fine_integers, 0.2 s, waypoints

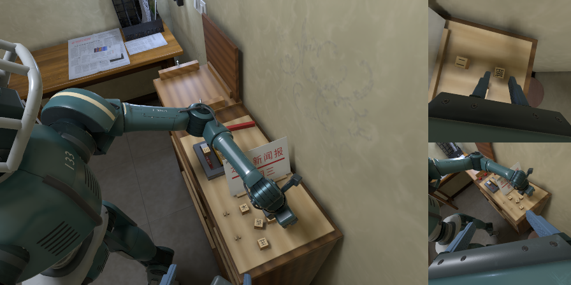R 429 -96 1230, -10 76 -64, 99 5 -10, 110. L 589 202 909, 37 23 -90, 53 -85 0, 40. Base. Camera 497 -215 1697, -18 65 -74, 98 17 -8
42931,-9623,123004,-16670,-16758,-6717,11000,58944,20188,90922,-28404,-8091,-6448,3980,0,0,0

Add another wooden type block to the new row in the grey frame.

42926,-9619,123012,-16665,-16754,-6720,11000,58950,20277,90652,-28261,-8173,-6464,3980,6,-14,-1
